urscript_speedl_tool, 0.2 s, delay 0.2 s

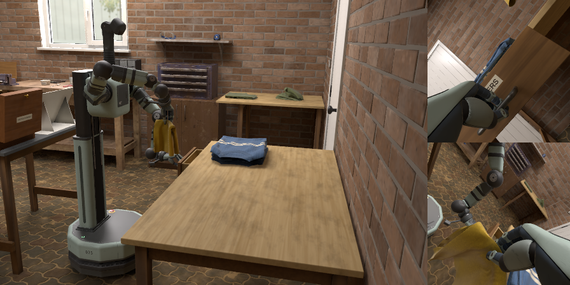R -240 434 2002, 1 100 0, 22 0 97, 0, tips 17 36 103, 18 49 106, 5 45 105, -11 42 103. L -179 735 2189, 69 70 -17, -68 72 16, 0, tips 13 -38 103, 18 -44 105, 2 -41 103, -11 -45 101. Base. Camera 1438, 1 26 97, 100 -2 0

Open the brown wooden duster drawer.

speedl(in_tool([0.002, 0.001, -0.001, 0.00, 0.00, 0.00]), a=5) # right
rq_move(255) # right
set_thumb([0.000, 0.000, 0.000]) # right
set_index([0.000, 0.000, 0.000]) # right
set_middle([0.000, 0.000, 0.000]) # right
set_ring([0.000, 0.000, 0.000]) # right
speedl(in_tool([-0.004, 0.041, -0.043, 0.00, 0.00, 0.00]), a=5) # left
rq_move(254) # left
set_thumb([0.000, 0.000, 0.000]) # left
set_index([0.000, 0.000, 0.000]) # left
set_middle([0.000, 0.000, 0.000]) # left
set_ring([0.000, 0.000, 0.000]) # left
set_base([0.000, 0.000, 0.00])
